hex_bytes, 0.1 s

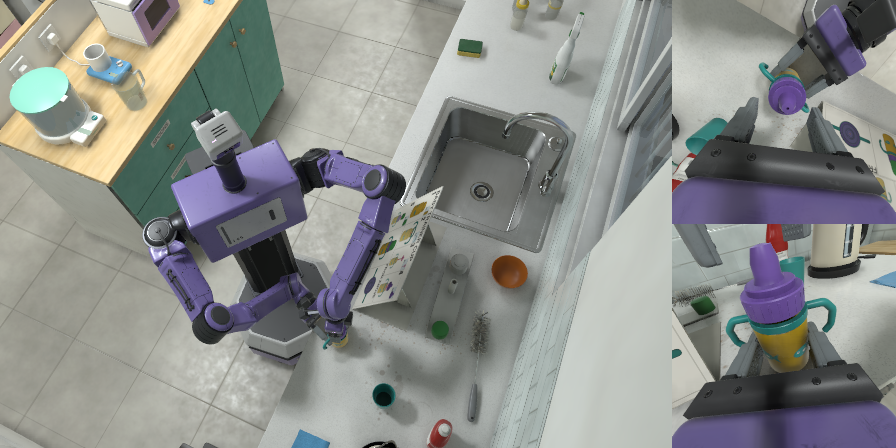R -105 1695 478, 68 21 -70, -72 0 -70, 60. L -96 1590 471, -1 100 -1, 16 1 99, 69. Base. Camera 1735, -6 89 45, 100 6 0

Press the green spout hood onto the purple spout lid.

80080080080080080077D70C7667E87FB82677A43A800800800
